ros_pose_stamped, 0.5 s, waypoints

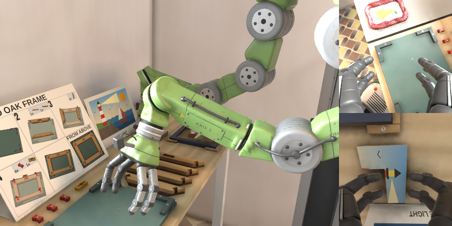R 448 -508 12, 0 0 -100, 48 88 0, 48, tips 18 -32 130, 18 32 130, -18 32 130, -18 -32 131. L 502 131 133, 36 31 -88, 64 -77 0, 91, tips 18 54 147, 18 -53 147, -18 -54 147, -18 54 147. Base. Camera 448 763 570, -7 -94 -34, -100 7 2
right_pose: {position: {x: 0.4479, y: -0.5078, z: 0.0119}, orientation: {x: 0.247, y: 0.969, z: 0.001, w: 0.002}}
right_gripper: {position: 0.0479}
right_thumb: {thumb_x: 0.0185, thumb_y: -0.0323, thumb_z: 0.1305}
right_index: {index_x: 0.0184, index_y: 0.0317, index_z: 0.1303}
right_middle: {middle_x: -0.0184, middle_y: 0.0318, middle_z: 0.1303}
right_ring: {ring_x: -0.0184, ring_y: -0.0318, ring_z: 0.1306}
left_pose: {position: {x: 0.5016, y: 0.1314, z: 0.1326}, orientation: {x: -0.911, y: -0.332, z: -0.230, w: 0.085}}
left_gripper: {position: 0.0909}
left_thumb: {thumb_x: 0.0184, thumb_y: 0.0537, thumb_z: 0.1465}
left_index: {index_x: 0.0184, index_y: -0.0533, index_z: 0.1467}
left_middle: {middle_x: -0.0184, middle_y: -0.0544, middle_z: 0.1466}
left_ring: {ring_x: -0.0184, ring_y: 0.0542, ring_z: 0.1468}
base: {forward: 0.0000, left: 0.0000, turn_left: 0.000}

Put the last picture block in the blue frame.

right_pose: {position: {x: 0.4477, y: -0.5068, z: 0.0123}, orientation: {x: 0.251, y: 0.968, z: -0.001, w: 0.000}}
right_gripper: {position: 0.0281}
right_thumb: {thumb_x: 0.0184, thumb_y: -0.0209, thumb_z: 0.1305}
right_index: {index_x: 0.0184, index_y: 0.0194, index_z: 0.1303}
right_middle: {middle_x: -0.0184, middle_y: 0.0195, middle_z: 0.1303}
right_ring: {ring_x: -0.0184, ring_y: -0.0195, ring_z: 0.1306}
left_pose: {position: {x: 0.5012, y: 0.1323, z: 0.1318}, orientation: {x: -0.911, y: -0.332, z: -0.230, w: 0.085}}
left_gripper: {position: 0.0911}
left_thumb: {thumb_x: 0.0184, thumb_y: 0.0529, thumb_z: 0.1464}
left_index: {index_x: 0.0184, index_y: -0.0531, index_z: 0.1466}
left_middle: {middle_x: -0.0184, middle_y: -0.0540, middle_z: 0.1466}
left_ring: {ring_x: -0.0184, ring_y: 0.0547, ring_z: 0.1471}
base: {forward: 0.0000, left: -0.0005, turn_left: 0.000}
